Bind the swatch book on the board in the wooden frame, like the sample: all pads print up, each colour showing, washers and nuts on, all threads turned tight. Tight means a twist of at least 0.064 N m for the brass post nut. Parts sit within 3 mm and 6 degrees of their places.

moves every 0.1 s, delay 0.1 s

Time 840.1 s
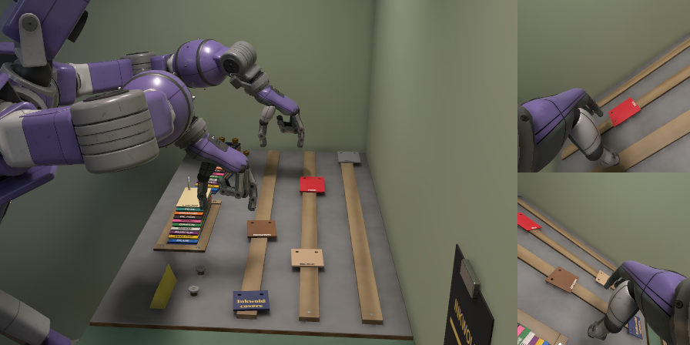C520 R486614507501600500600499493049t515503625i515590625m506544574r490540566e452558433 L515616605500600500400500507049t515497625i514410626m506457574r490460566e425580642

R509497444e451520461 L533527479
R506496443 L525528484
R504496442 L516528489
R501496443500500501500 L508521496500500498500
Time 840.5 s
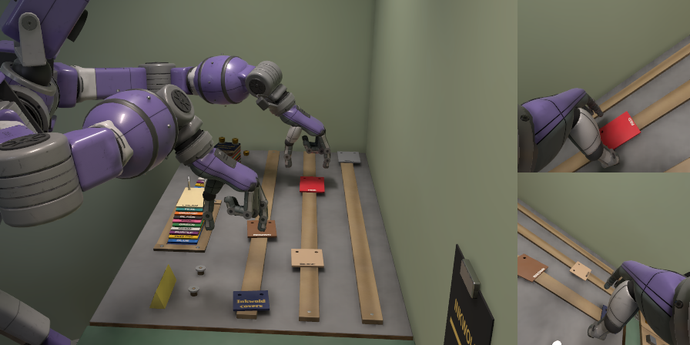C520 R490613483501600500600499493049t515503625i515590625m506544574r490540566e432568416 L528627596500600500400500507049t515497625i514410626m506457574r490460566e436585630

R499496445 L503514499
R498496451 L500506501
R499497458
R499498471
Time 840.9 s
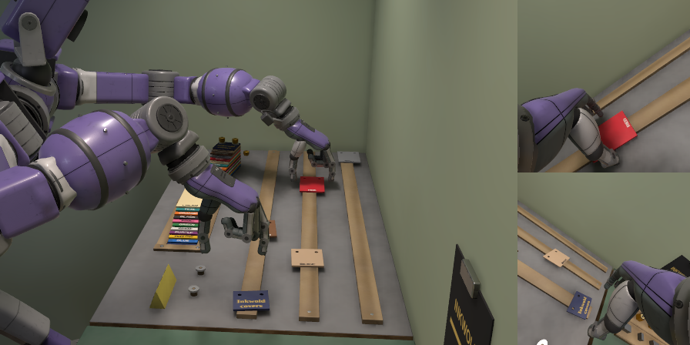C520 R490611460500600501600500493049t515503625i515590625m506544574r490540566e412578409 L530633594502600500400502507049t515497625i514410626m506457574r490460566e437588628

R500499484
R500499493
hold
hold
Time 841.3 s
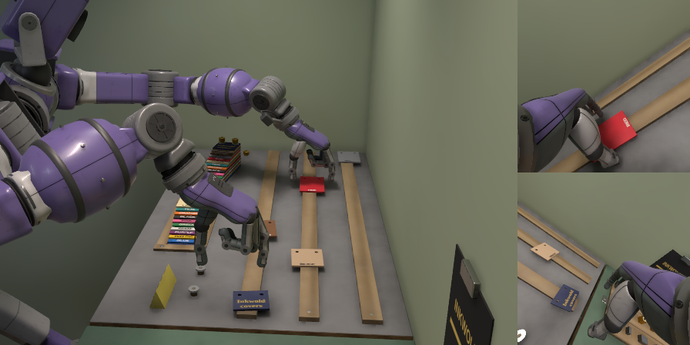C520 R489610452500600500600500493049t515503625i515590625m506544574r490540566e407581408 L530633595502600500400502507049t515497625i514410626m506457574r490460566e437588628

hold
hold
L500507500t500496500i500504500
L500513500
L500511500
